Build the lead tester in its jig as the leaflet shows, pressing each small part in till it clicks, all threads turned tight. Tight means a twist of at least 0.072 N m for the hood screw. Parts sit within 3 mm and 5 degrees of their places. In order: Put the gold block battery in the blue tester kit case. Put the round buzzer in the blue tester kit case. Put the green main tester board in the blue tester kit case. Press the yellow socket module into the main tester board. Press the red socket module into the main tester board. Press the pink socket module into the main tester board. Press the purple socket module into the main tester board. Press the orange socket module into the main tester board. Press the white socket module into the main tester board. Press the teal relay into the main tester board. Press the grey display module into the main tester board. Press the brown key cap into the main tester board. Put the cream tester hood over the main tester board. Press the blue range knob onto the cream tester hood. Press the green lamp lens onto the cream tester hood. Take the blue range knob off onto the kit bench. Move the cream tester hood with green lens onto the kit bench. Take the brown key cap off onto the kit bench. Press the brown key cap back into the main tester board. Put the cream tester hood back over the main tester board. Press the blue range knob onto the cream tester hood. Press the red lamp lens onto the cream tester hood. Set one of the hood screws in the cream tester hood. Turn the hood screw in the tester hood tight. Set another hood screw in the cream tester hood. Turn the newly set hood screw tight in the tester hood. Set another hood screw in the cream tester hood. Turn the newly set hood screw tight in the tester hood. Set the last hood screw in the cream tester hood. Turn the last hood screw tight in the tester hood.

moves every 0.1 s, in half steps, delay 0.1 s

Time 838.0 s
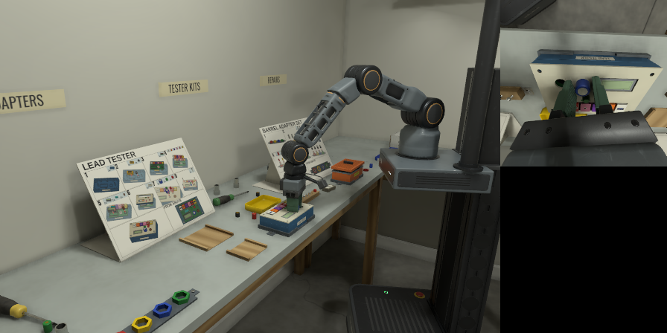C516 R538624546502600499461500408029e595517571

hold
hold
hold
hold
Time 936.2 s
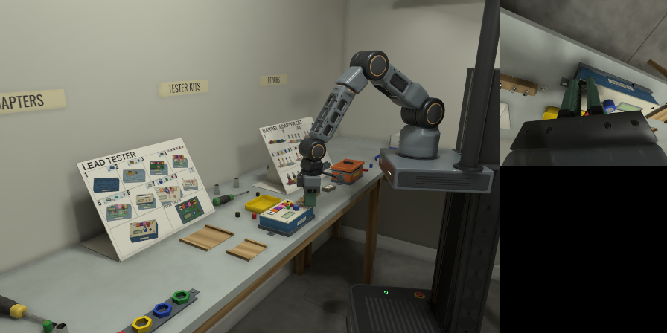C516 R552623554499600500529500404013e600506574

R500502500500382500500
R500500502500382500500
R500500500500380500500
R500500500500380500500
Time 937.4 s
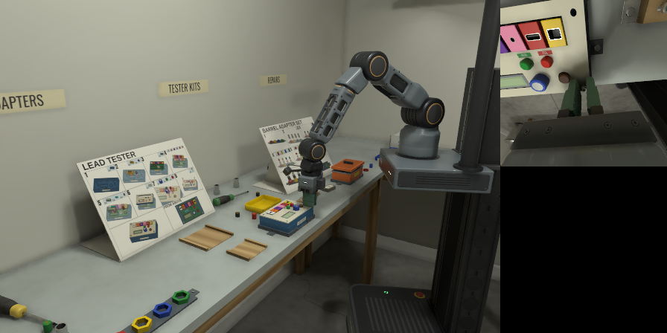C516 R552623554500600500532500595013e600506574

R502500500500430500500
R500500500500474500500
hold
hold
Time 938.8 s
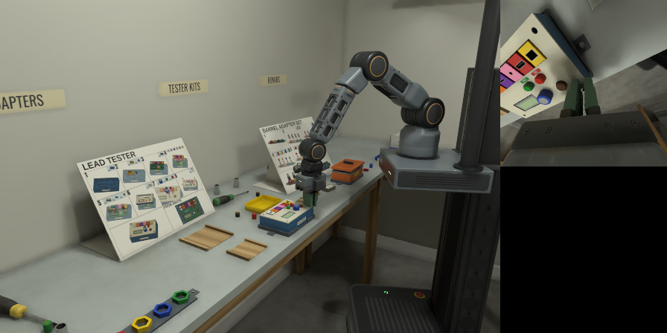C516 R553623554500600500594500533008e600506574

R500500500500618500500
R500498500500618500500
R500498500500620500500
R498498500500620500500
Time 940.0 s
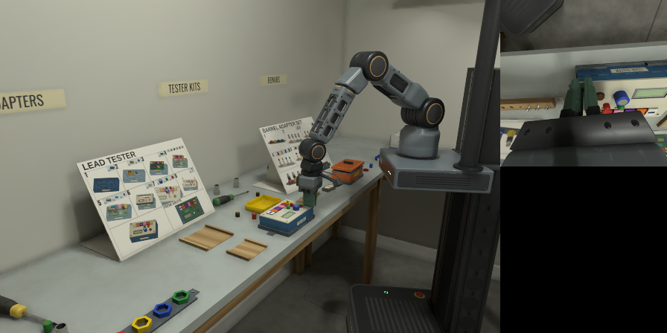C516 R552623554500600500434500425008e600506573

R500500502500618502500
R500498500500620502500
R500498500500620500500
R500498500498620500510
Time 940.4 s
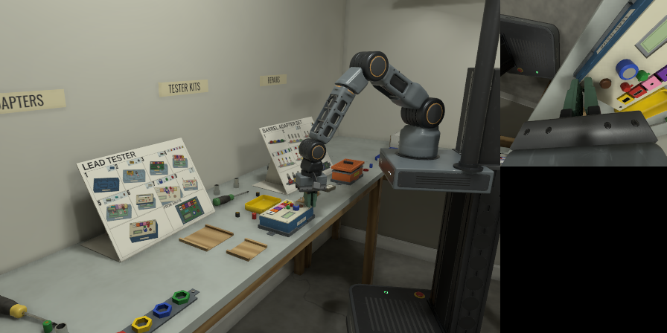C516 R552624554500600500401500513008e600506573

R500498500500620502505
R500498500500602500500
R500498500500520500500
R500498502500434500500
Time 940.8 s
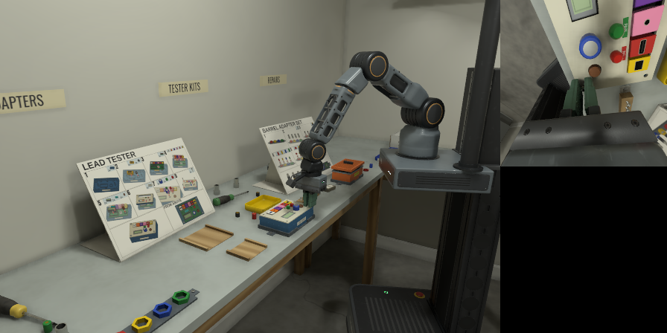C516 R552623554500600500429500570013e600506574

R500500500500390500500
R500500500500382500500
R500502498500380500500
R500500500500380500500
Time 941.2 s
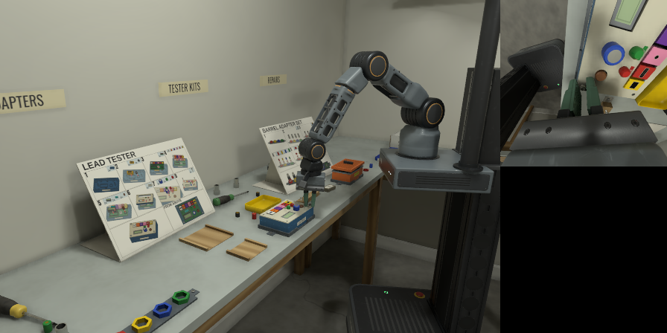C516 R552623554500600500400500500013e600506574

R500500502500380500500
R500500502500382500500
R500500500500382500500
R500500500500380500500
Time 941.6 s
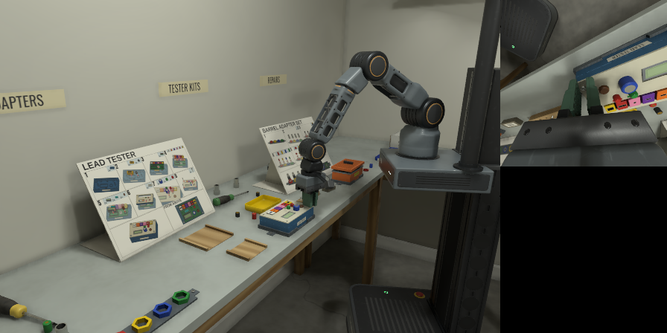C516 R552623554500600500436500423013e600506574

R500500500500380500500
R500500500500382500500
R500500500500382500500
R500500500500380500500
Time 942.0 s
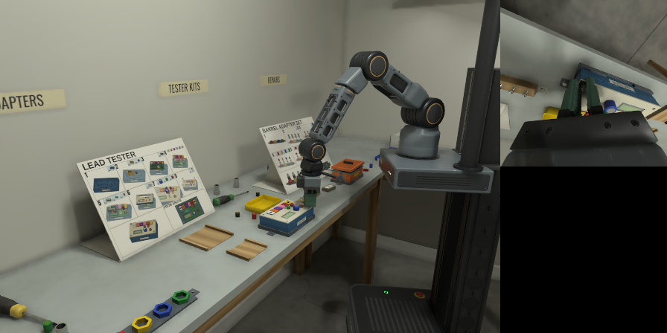C516 R552623554500600500518500402013e600506574

R500500500502380500500
R500500500502382500500
R500500500500382500500
R500500500500380500500
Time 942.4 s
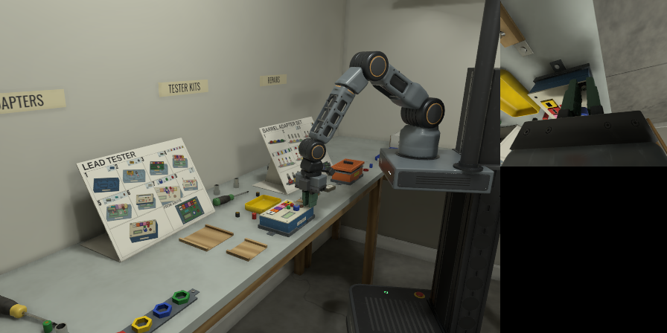C516 R552623554500600500592500461013e600506574

R500500502500380500500
R502498500500382500500
R500498500500382500500
R500500500500380500500
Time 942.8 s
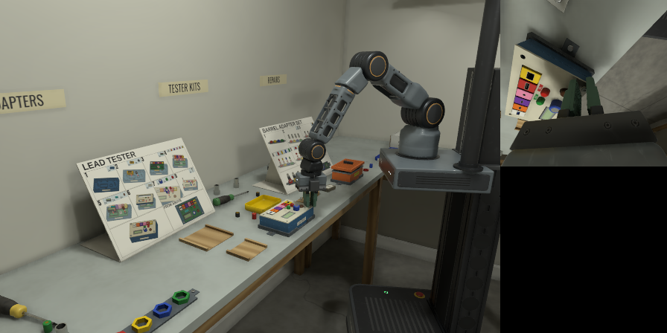C516 R552623554500600500593500536013e600506574

R500500500500380500500
R500500500500382500487
R500500500500382500500
R500500500500388500500
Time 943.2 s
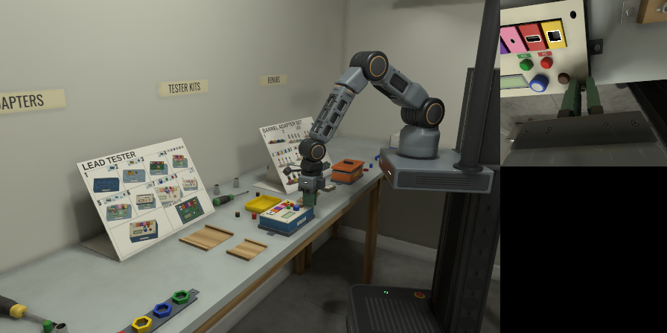C516 R552623554500600500532500595013e600506574

R500500500500430500500
R500500500500474500500
hold
hold
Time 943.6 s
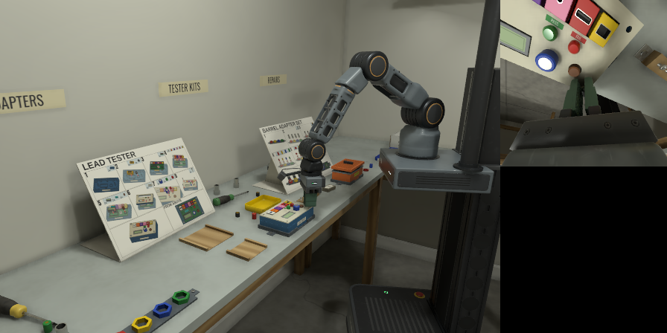C516 R552623554500600500490500599008e600506574

hold
hold
R500500500500548500500
R500500500500598500500
R500500500500618500500
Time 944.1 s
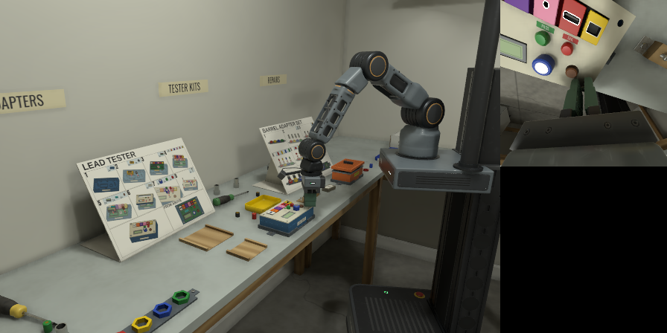C516 R552623554500600500525500597008e600506574

R500500500500618500500
R500500500500618500500
R500500500500620500500
R500500500500620500500
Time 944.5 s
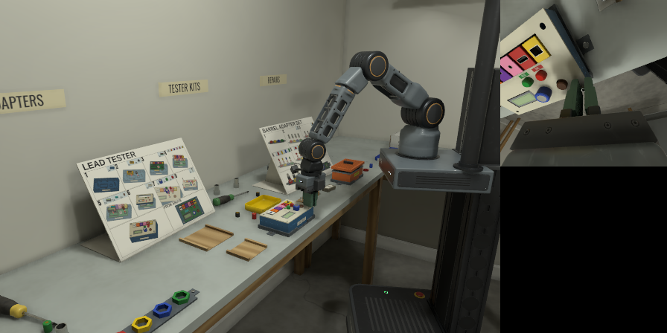C516 R552623554500600500594500533008e600506574

R500500500500618500500
R498500500500618500500
R498500500500620500500
R500500500500620500500
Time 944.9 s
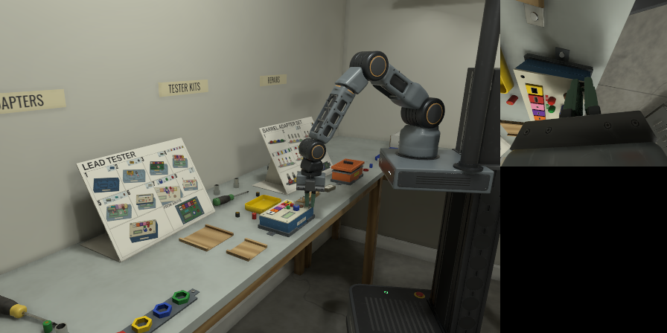C516 R552623554500600500591500458008e600506574

R500500500500620500500
R498500500500618500500
R498500500500618500500
R498500500500620500500
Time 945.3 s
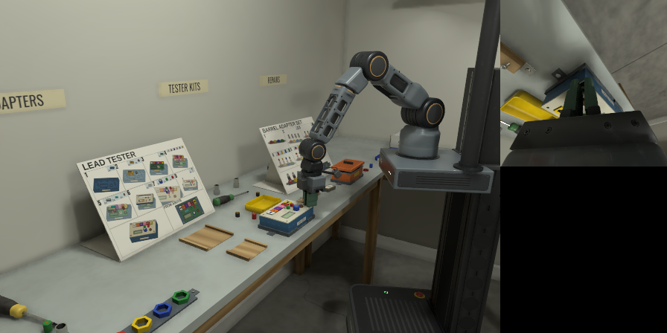C516 R553623554500600500516500401008e600506574

R498500500500620500500
R498500500500620502500
R498500502500620502500
R498500502500618500500
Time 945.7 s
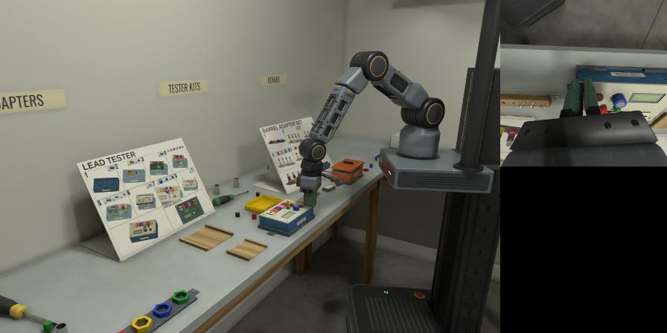C516 R553623554500600500442500418008e600506573

R498500502500618500500
R500498502500618500500
R500498502500620500500
R500500502500620500500
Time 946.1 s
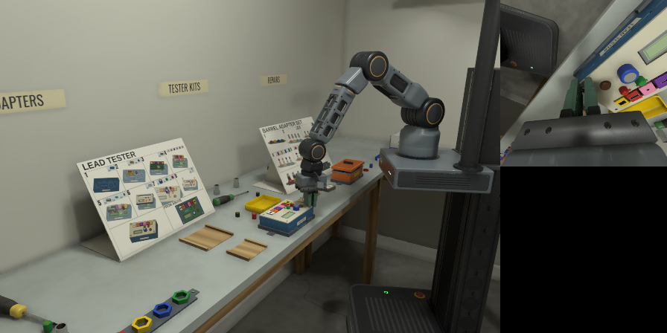C516 R552623554500600500400500492008e600506573

R500500502500620502510
R500498502500618502505
R500498502500602500500
R500498502500522500500
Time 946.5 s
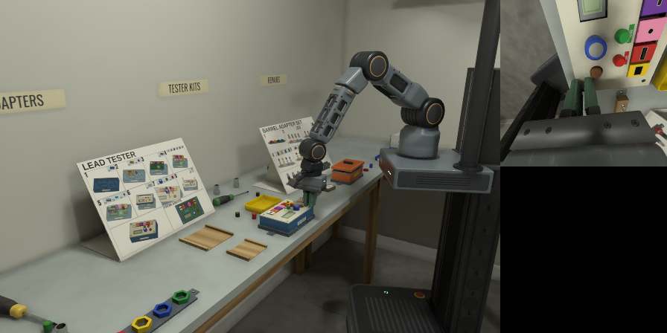C516 R552623554500600500429500570013e600506574

R500500500500434500500
R500500500500390500500
R500500500500382500500
R500500500500382500500
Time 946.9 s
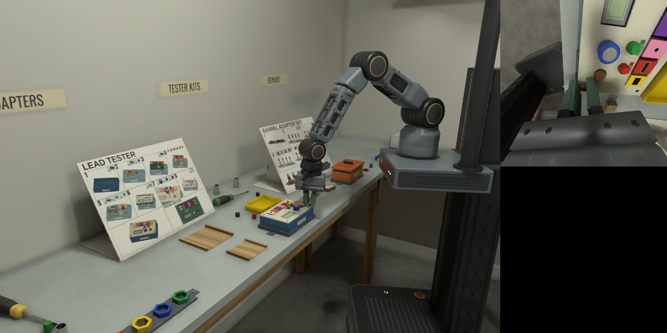C516 R552623554500600500400500500013e600506574

R500500500500380500500
R500500500500380500500
R500500500500382500500
R500500500500382500500
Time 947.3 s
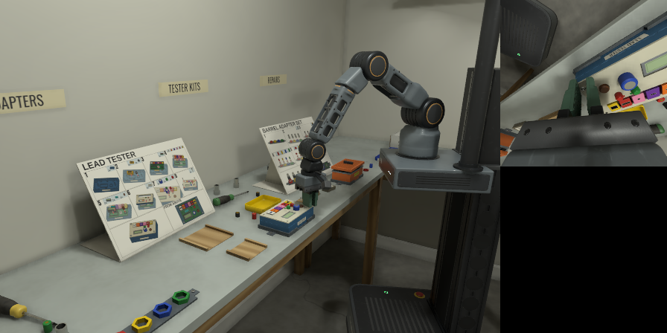C516 R552623554500600500436500423013e600506574

R500500500500380500500
R500500500502380500500
R500500500502382500500
R500500500500382500500
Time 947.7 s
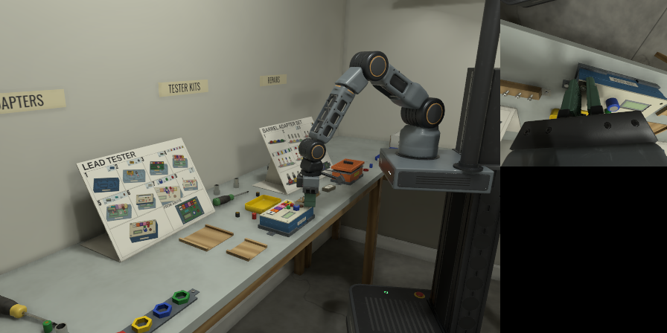C516 R552623554500600500518500402013e600506573

R500500502500380500500
R500500502500380500500
R500500500500380500500
R500500500500382500500
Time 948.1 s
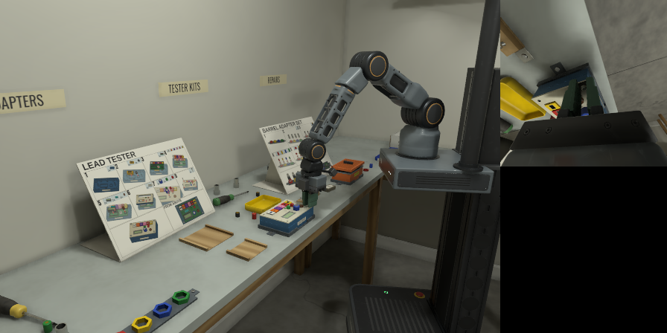C516 R552623554500600500587500451013e600506574

R500500500500382500500
R500500500500382500500
R500500500500380500500
R500500500500380500500
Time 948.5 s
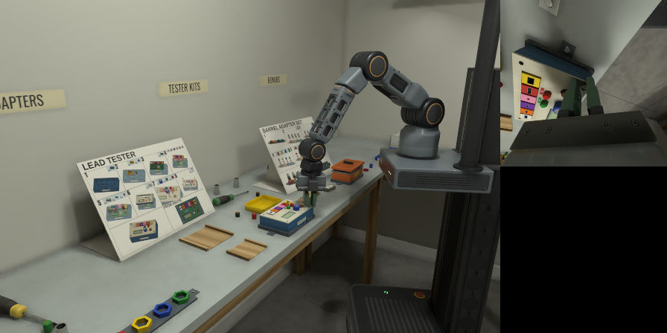C516 R552623554500600500593500536013e600506574

R500500500502382500500
R502500500502382500500
R502500500500380500487
R500498500500380500500
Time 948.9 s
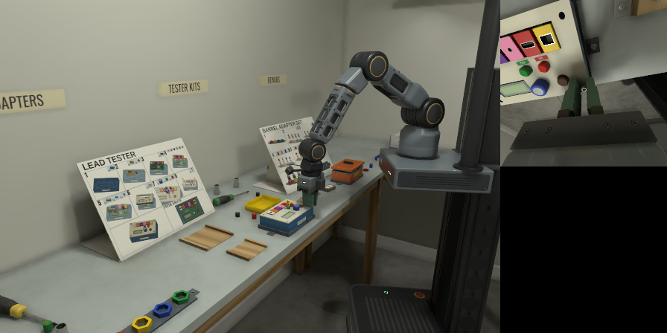C516 R552624554500600500532500595013e600506573

R500498500500388500500
R500500500500430500500
R500500500500474500500
hold
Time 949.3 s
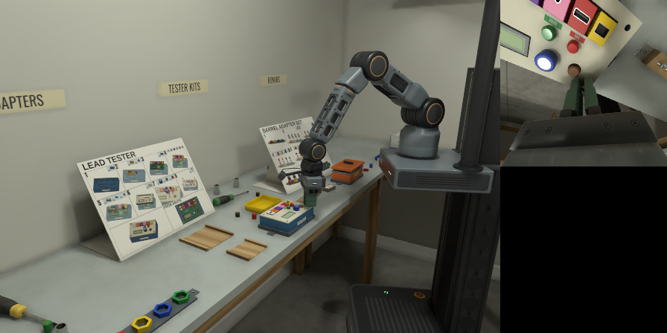C516 R552623554500600500490500600007e600506573

hold
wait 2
R500500500500548500500
R500500500498598500500
R500500500498618500500
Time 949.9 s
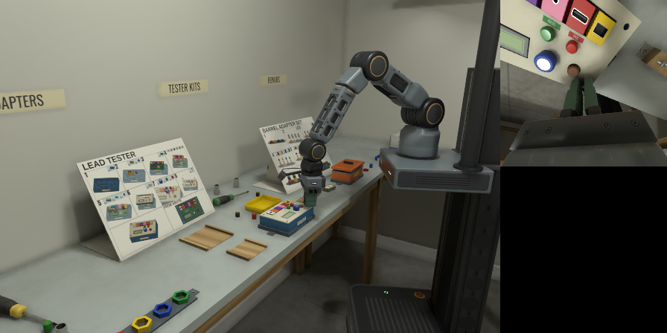C516 R552623554500600500525500597007e600506574

R500500500500618500500
R500500500500618500500
R500500500500618500500
R500500500500618500500
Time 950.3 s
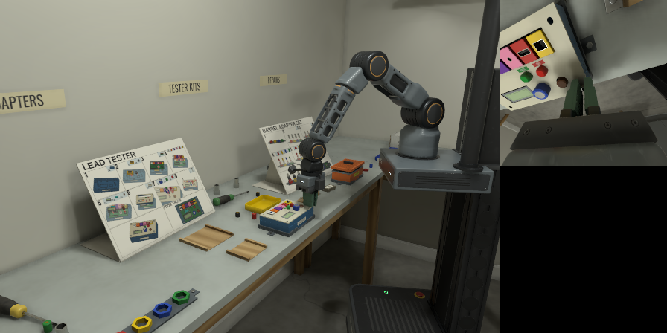C516 R552623554500600500585500553007e600506574

R500500500500618500500
R498500500500620500500
R498500500500620500500
R500500500500618500500
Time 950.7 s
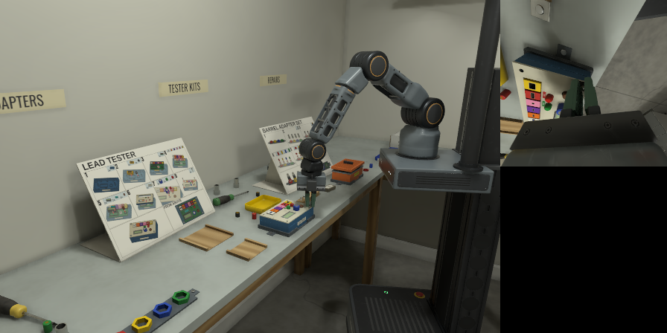C516 R552623554500600500591500458007e600506574

R500500500500618500500
R500500500500618500500
R498500500500620500500
R498500500500620500500
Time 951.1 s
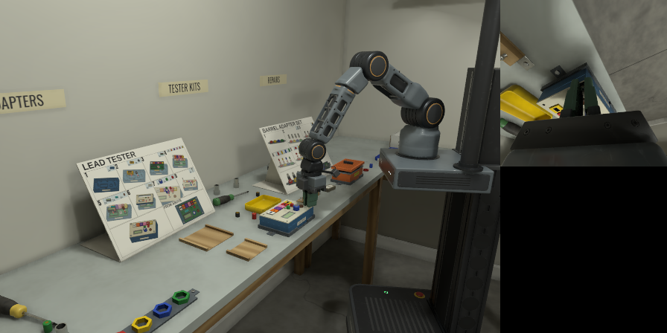C516 R553623554500600500537500407007e600506574

R498500500500618502500
R498500500500618502500
R498500500500620500500
R498500500500620500500
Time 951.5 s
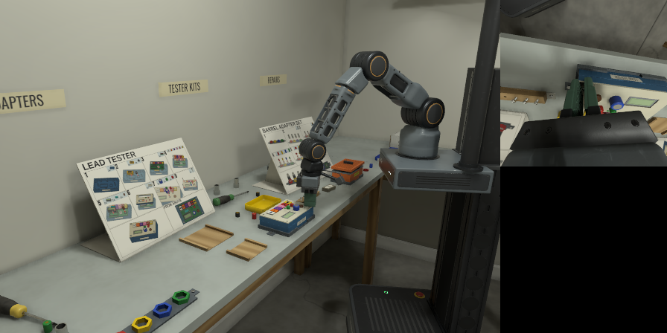C516 R553623554500600500453500412007e600506573

R500500502500618502500
R500500502500618502500
R500500502500620500500
R500500502500620500500
